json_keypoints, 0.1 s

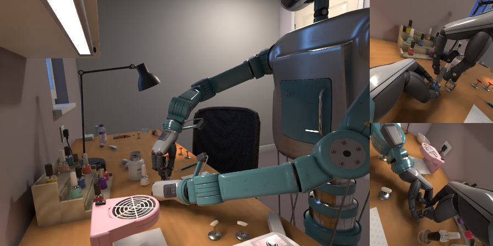R 568 -88 69, 0 -1 -100, 81 58 -1, 1, tips 16 35 124, 16 58 125, 7 44 70. L 571 -85 20, -15 -87 -46, -99 17 0, 12, tips 15 -28 124, 15 -65 125, 7 -45 63. Camera 668 566 339, -25 -95 -17, -96 26 -5
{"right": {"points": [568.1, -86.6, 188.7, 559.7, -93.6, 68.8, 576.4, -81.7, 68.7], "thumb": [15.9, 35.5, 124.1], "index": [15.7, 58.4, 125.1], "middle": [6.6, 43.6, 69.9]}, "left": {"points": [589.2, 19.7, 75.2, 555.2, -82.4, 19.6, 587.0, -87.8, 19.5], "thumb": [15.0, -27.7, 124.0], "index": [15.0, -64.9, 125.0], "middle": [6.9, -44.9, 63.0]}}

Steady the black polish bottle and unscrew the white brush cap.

{"right": {"points": [568.9, -87.7, 189.9, 563.7, -95.8, 69.9, 575.4, -79.6, 70.0], "thumb": [16.2, 52.6, 118.2], "index": [18.5, 41.3, 118.6], "middle": [6.6, 43.6, 67.4]}, "left": {"points": [589.1, 19.7, 73.9, 560.9, -83.3, 18.2, 580.6, -86.7, 18.1], "thumb": [16.5, -50.4, 116.7], "index": [19.5, -41.3, 116.6], "middle": [6.9, -45.0, 63.1]}}
